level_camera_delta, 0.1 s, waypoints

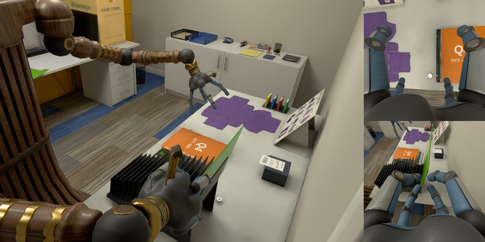R 46 466 446, 40 46 79, 51 61 -61, 28, tips 0 -24 179, 24 0 179, 0 24 179, -24 0 179. L 193 657 1275, 50 84 -19, 11 -28 -95, 195, tips 0 110 179, 110 0 179, 0 -110 179, -110 0 179. Base. Camera 896, 3 53 85, 100 -6 0

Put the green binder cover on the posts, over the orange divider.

R502502502501502502501t500499500i500500500m499501500r500500500 L500500500t500500500i500500500m500500500r500500500 B500501500
